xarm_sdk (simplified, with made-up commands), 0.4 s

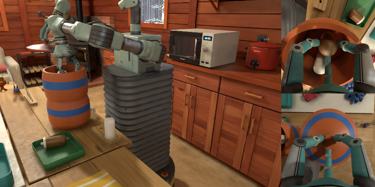R 476 -296 428, 54 2 -84, -39 -88 -27, 28, tips 0 -21 145, 21 13 146, -17 11 145. L 475 43 289, -3 13 -99, 65 75 8, 48, tips 0 32 146, 28 -16 147, -26 -16 146. Base. Camera 794 1104 579, -55 -76 -35, -81 59 0
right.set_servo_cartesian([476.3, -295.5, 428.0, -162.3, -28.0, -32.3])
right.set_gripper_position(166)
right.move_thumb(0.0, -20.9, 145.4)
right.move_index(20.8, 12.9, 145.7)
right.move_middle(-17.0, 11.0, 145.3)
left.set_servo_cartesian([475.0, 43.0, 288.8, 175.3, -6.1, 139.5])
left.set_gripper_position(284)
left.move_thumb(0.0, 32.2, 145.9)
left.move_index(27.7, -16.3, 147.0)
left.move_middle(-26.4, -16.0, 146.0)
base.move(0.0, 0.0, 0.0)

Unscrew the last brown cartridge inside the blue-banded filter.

right.set_servo_cartesian([475.0, -294.9, 430.1, -162.3, -28.1, -32.4])
right.set_gripper_position(77)
right.move_thumb(1.0, 4.0, 132.0)
right.move_index(-20.2, -7.1, 113.7)
right.move_middle(23.9, -8.2, 109.3)
left.set_servo_cartesian([473.8, 42.9, 313.0, 179.6, -4.6, 99.3])
left.set_gripper_position(283)
left.move_thumb(0.0, 31.0, 145.4)
left.move_index(27.2, -16.3, 146.7)
left.move_middle(-27.3, -16.5, 146.2)
base.move(0.0, -0.1, 0.0)
